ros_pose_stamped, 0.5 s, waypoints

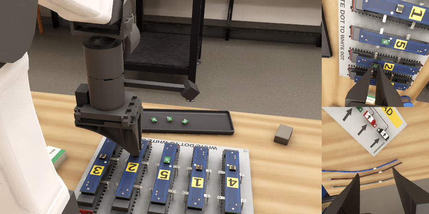R 399 -294 119, -2 2 -100, 2 100 2, 75. L 296 236 62, 2 -1 -100, -100 0 -2, 14. Camera -162 121 436, 84 13 -53, 17 -99 1
right_pose: {position: {x: 0.3986, y: -0.2941, z: 0.1186}, orientation: {x: -0.009, y: -1.000, z: -0.009, w: 0.009}}
right_gripper: {position: 0.0750}
left_pose: {position: {x: 0.2958, y: 0.2355, z: 0.0616}, orientation: {x: -0.709, y: 0.706, z: -0.010, w: 0.004}}
left_gripper: {position: 0.0138}

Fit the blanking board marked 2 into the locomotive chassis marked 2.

right_pose: {position: {x: 0.3986, y: -0.2939, z: 0.1186}, orientation: {x: -0.009, y: -1.000, z: -0.009, w: 0.009}}
left_pose: {position: {x: 0.2958, y: 0.2355, z: 0.0598}, orientation: {x: -0.709, y: 0.706, z: -0.009, w: 0.003}}
left_gripper: {position: 0.0038}
